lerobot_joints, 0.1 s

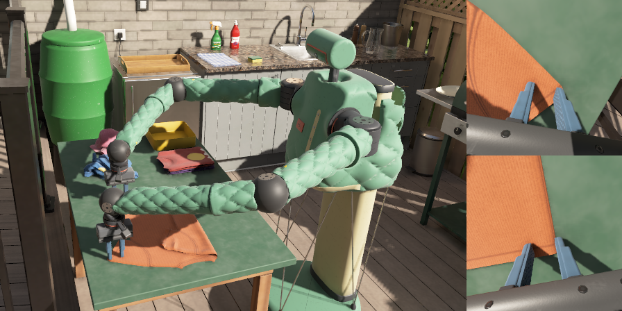R joints 87 35 -100 84 -91 77 -40, 891 -176 819, 0 0 -100, 100 0 0, 32. L joints 88 27 -102 65 -87 77 -52, 987 181 819, 0 -1 -100, 100 0 0, 29. Torso joints 621. Base. Camera 1232 1521 1856, -40 -81 -44, -91 41 7
{"right_j1.pos": 87.4, "right_j2.pos": 35.0, "right_j3.pos": -100.5, "right_j4.pos": 84.1, "right_j5.pos": -91.4, "right_j6.pos": 77.4, "right_j7.pos": -40.4, "right_grip.pos": 29, "left_j1.pos": 87.8, "left_j2.pos": 27.0, "left_j3.pos": -101.7, "left_j4.pos": 65.5, "left_j5.pos": -86.7, "left_j6.pos": 76.8, "left_j7.pos": -51.5, "left_grip.pos": 27, "t1.pos": 620.8, "forward.pos": 0.0, "left.pos": 0.0, "turn_left.pos": 0.0}

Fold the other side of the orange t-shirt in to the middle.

{"right_j1.pos": 87.4, "right_j2.pos": 35.0, "right_j3.pos": -100.5, "right_j4.pos": 84.1, "right_j5.pos": -91.5, "right_j6.pos": 77.4, "right_j7.pos": -40.3, "right_grip.pos": 29, "left_j1.pos": 87.7, "left_j2.pos": 27.0, "left_j3.pos": -101.7, "left_j4.pos": 65.4, "left_j5.pos": -86.7, "left_j6.pos": 76.7, "left_j7.pos": -51.5, "left_grip.pos": 27, "t1.pos": 620.8, "forward.pos": 0.1, "left.pos": 0.0, "turn_left.pos": 0.0}
